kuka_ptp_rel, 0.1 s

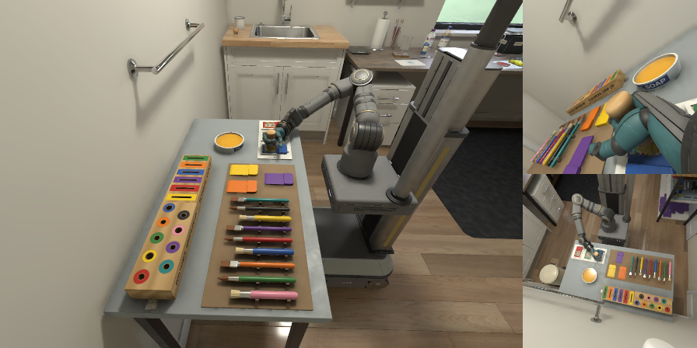R joints 101 63 77 131 39 36 -30, 417 34 51, -5 100 -8, 99 3 -14, 6, tips 13 5 105, 15 27 67, 4 21 60. Torso joints 328. Base. Camera 444 789 577, 1 -75 -66, -100 -2 1

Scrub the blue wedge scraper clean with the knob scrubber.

PTP_REL {A1 -0.09, A2 0.08, A3 -0.08, A4 -0.02, A5 0.00, A6 -0.06, A7 -0.07}
GRIP(6.2)
